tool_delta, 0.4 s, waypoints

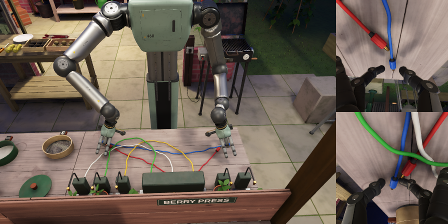R -375 1017 829, -34 94 3, -7 1 -100, 28, tips 0 -24 145, 23 100 131, 0 22 146, -23 100 131. L 329 995 800, 34 94 3, -6 -1 100, 30, tips 0 25 145, 23 -102 130, 0 -23 147, -23 -103 129. Base. Camera 1037, 0 69 73, 100 1 0

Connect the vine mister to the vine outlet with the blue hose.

R501503501501500504490t500506500i500503497m500494500r500503497 L505499524500500500491t500495500i500500501m500505500r500500500 B500500500
